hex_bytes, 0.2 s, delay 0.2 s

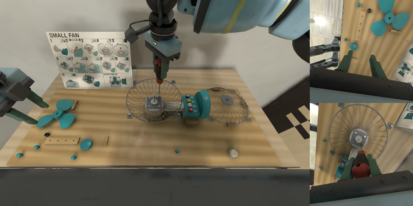R 19 257 317, -1 100 0, -56 -1 83, 32. L -352 287 168, 0 100 -1, 1 1 100, 46. Base. Head 0 55. Camera 513, 0 82 58, 100 0 0

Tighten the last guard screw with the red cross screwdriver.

7FA7F47F581380B2CFFFF800800800800800800958800800800800800
